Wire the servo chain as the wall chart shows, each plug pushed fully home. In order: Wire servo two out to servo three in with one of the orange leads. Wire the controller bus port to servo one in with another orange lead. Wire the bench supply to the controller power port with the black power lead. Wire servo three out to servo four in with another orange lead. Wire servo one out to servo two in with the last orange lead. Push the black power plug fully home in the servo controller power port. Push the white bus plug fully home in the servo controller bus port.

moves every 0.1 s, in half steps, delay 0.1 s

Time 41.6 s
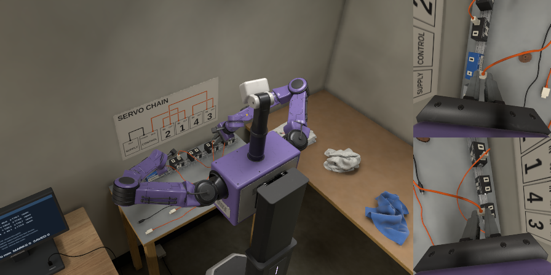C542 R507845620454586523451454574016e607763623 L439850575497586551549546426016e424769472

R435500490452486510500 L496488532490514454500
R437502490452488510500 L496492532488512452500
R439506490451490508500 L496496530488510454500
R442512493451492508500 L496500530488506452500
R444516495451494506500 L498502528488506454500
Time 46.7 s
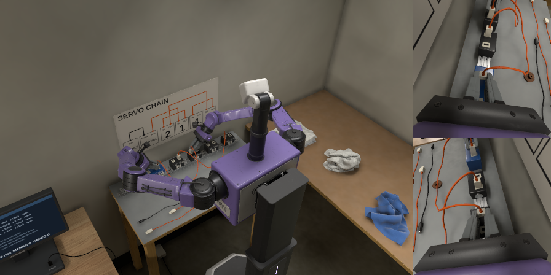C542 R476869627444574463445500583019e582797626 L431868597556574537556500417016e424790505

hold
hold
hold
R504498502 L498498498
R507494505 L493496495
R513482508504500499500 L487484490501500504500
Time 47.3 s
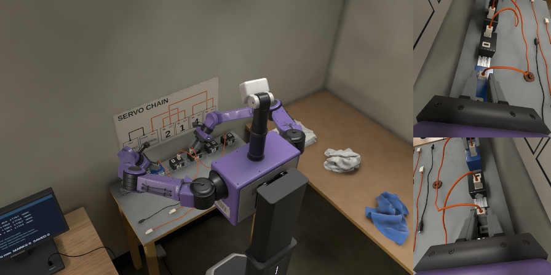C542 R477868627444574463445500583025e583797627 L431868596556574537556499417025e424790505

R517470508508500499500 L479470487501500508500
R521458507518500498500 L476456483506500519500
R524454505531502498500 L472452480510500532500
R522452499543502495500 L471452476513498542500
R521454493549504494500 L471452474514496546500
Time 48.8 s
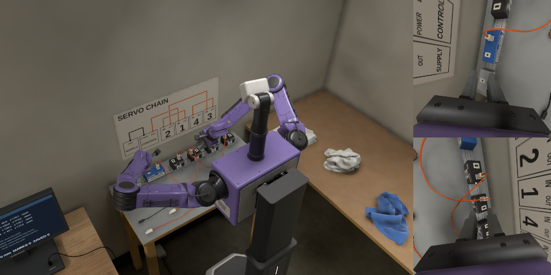C542 R489847614459583538454445569025e578755619 L417847571480582553546556430025e425769466

R530506423526528467500 L489516400479470536500
R532514421519528462500 L491522400472470533500
R534524424509528459500 L495528401464472526500
R533530428504526456500 L496532405459474523500
R533536432498522453500 L499536409455476518500
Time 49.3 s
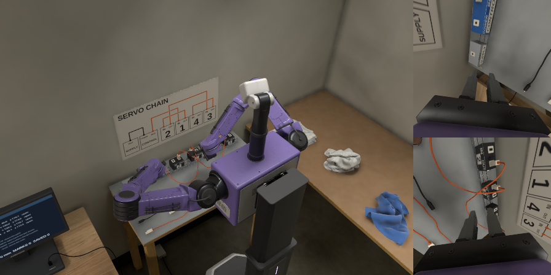C542 R496850597492582557453446570025e552749602 L416851549451582530546554430025e427770459

R532538438492520453500 L499536415452478514500
R529540443490516452500 L502538420450482512500
R527542449488514452500 L501538426448484510500
R524544455486512452500 L505540430447486507500
R521544460486510452500e454570482 L504540436447488505500
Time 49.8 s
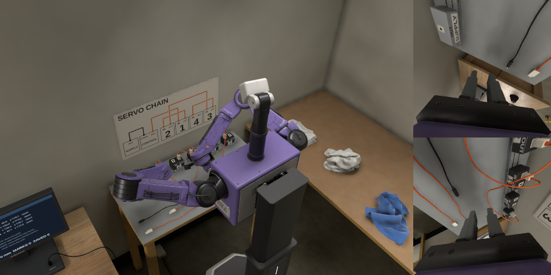C542 R501857586524582552447466578025e541756595 L416858535443582499551535422025e426761471

R520546468484508454500e463582493 L505542442449490506500
R520548472484506454500e468594498 L506544450449494504500
R517544480485504458500e474590497 L507540459455496504500
R512536485488502464500e481574494 L506534470462498501500
R507528491491500477500e486560496 L505526478473498503500
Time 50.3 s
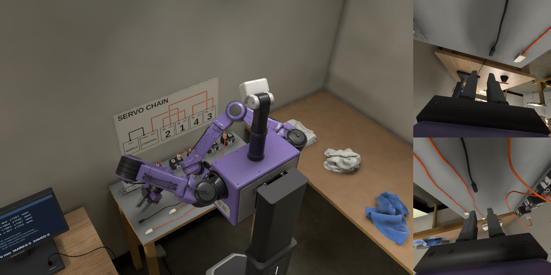C542 R505867580553574542444493583025e532772593 L417867524441574468555508417025e426760492

R505526495496500487500e492542497 L504526484
R502522496499500494500e499536504 L503522490494500501500
R502516500500500498500 L503516494
L502508498
R500504500
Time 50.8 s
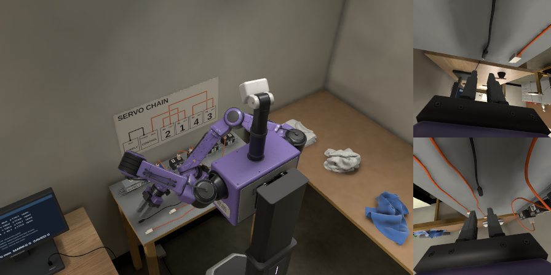C542 R506872579559570540444500583025e531783592 L418872521440570461555500417025e426764501

hold
hold
hold
R497514506e503520506 L503514504500492500500
R495530509500502500500 L505530511500484498500
R495550511e505562507 L507550511500476498500
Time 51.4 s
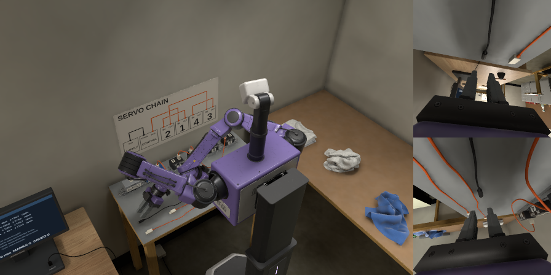C542 R506874579559570540444500583025e531785593 L418873521442570459558500419025e426766502

R495560509e506566503 L505560509500476498500
R498556504 L504556502500482500500
R500544502 L502544500500492500500
R500528500 L502528500
R500518500 L500518500
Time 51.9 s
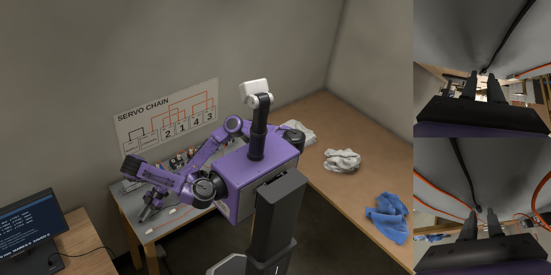C542 R505883581560570539445500583025e531795593 L419883523447570452567500426025e426775507

hold
L500504500
hold
hold
R502500500500500500475 L500500500500500500475
L500500500
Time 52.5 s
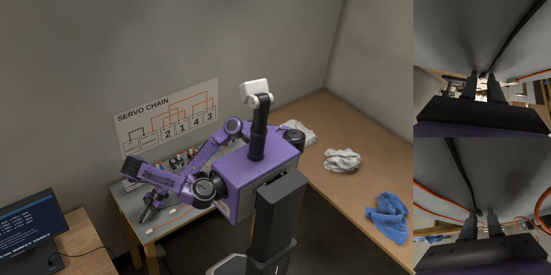C542 R505885581560570539445500583025e531797592 L419885523447570452567500426025e426777508

hold
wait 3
R500496500500502502500 L500498500
R498486500501502504500 L500490500502500498500
R494472499503502508500 L500482502506500499500
R488460498508506519500 L499474506517498496500
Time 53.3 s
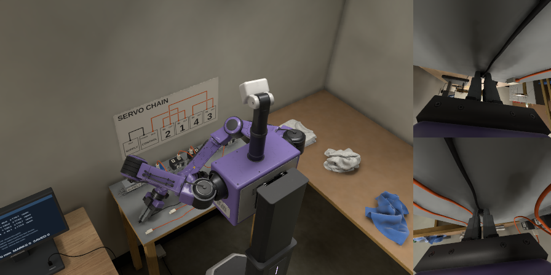C542 R505884581559571539445499584011e532795593 L419884523447571453567500426011e425775507

R482454500514508532500 L499470510527496495500
R476452499517512540500 L498468514535496492500
R472452498518510545500 L498470516537496491500
R468454500517510544500 L496470518537496491500
R464454501516510546500 L493470521537498491500
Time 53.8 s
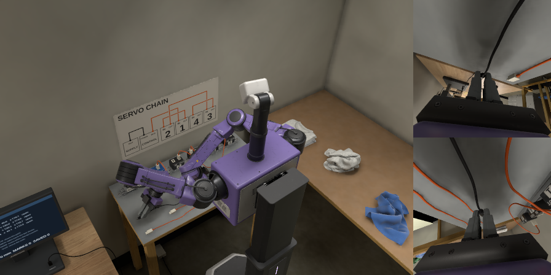C542 R501875581545578543452481586011e535789599 L418879525451580465568511428011e423771494

R460454501516508546500 L493470525537498491500
R458454501516508546500 L492470527538500489500
R454454498514506546500 L492470527538500487500
R452454500512506548500 L490468529538500487500
R448454499510504548500 L490468531538500485500
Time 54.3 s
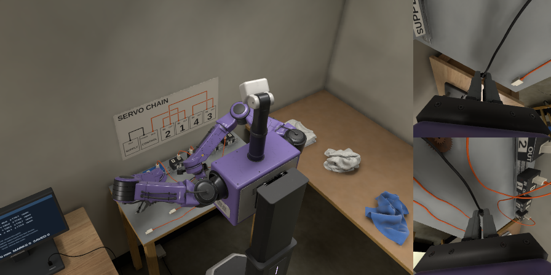C542 R492865581517585551470456584011e539781603 L417872530459591491571525434011e424772468

R444454499510504550500 L490468533538500485500
R440454498508502549500 L489468535537502482500
R434452498504502551500 L489466539537502482500
R430452497502502551500 L487464541537504479500
R426454497498502550500e512508514 L486462543537504477500
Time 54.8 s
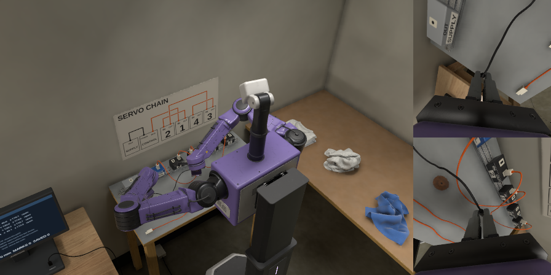C542 R479855580488583555490444582011e541778605 L414865537470594516574533442011e430786448

R420458496494502550500 L486464543536504472500e532578456
R414460497490502549500 L484464544534504470500e519544478
R410466497484502546500 L484462546532504468500
R407472498480502546500 L484462548531504466500
R406478496474504543500 L484460548529502463500e484462516
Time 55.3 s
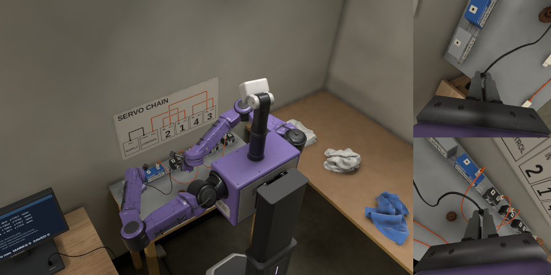C542 R464847579464578551509449585011e542781607 L412858545488592538579532447011e434796443

R406484496471506541500 L484462546525500461500
R406494496467508538500 L482462546521500458500
R407502498465508536500 L480464546519498458500e471412555
R411512499462512531500 L478472548517496458500
R415518501462512529500 L482482550517494460500
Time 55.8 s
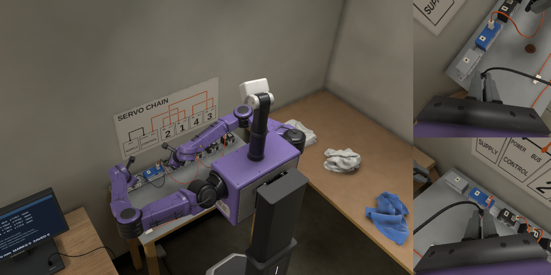C542 R444844578444574537525473593011e542793607 L408850555513583554586518451011e429782450

R430524499467512524500 L486496543514496466500
R447524501475510519500 L492506533512496471500
R466524502484508512500 L497514520
R478522501 L500516512503498490500
R488518500 L501512506
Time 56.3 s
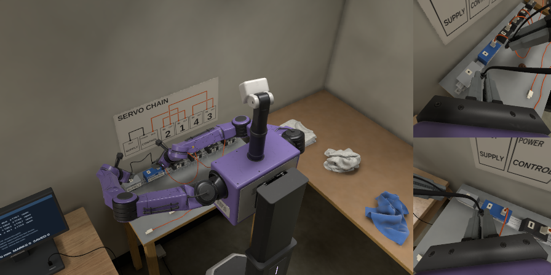C542 R430848579435571526536498593011e540804602 L405849563530572562589501455011e425777461

R494512501 L501508504
hold
hold
hold
hold
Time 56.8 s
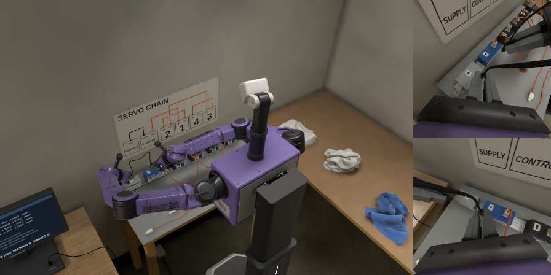C542 R428851579435571526537499593011e540806600 L405851564531571563590500455011e424777462

hold
R498500502 L500500502
R488504519 L490504517496500501500
R475510537 L479512536491500505500
R467528552498500502500 L469530553487500506500
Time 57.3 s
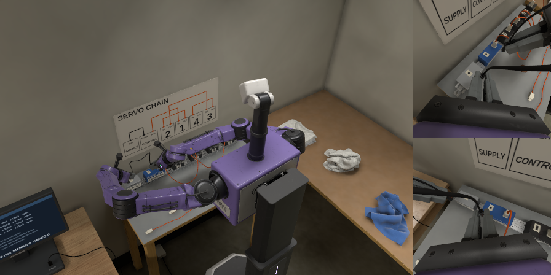C542 R427851580435571526536499593011e539806600 L404851565531572562590500455011e424777463

R465546556 L468548558485500508500
R474558543 L476558547
R485560524 L486560528
R495552507 L495552509
R498542500 L498542500500498502500
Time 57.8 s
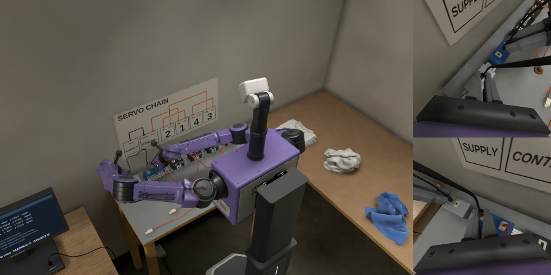C542 R421861589435571525537501593011e538810596 L399861575529578556589500455011e421776480

R500528498 L500528498
R502520500 L500520500e498518502
R502514502 L500516500
R500514502 L500520498
R498516502 L499526496
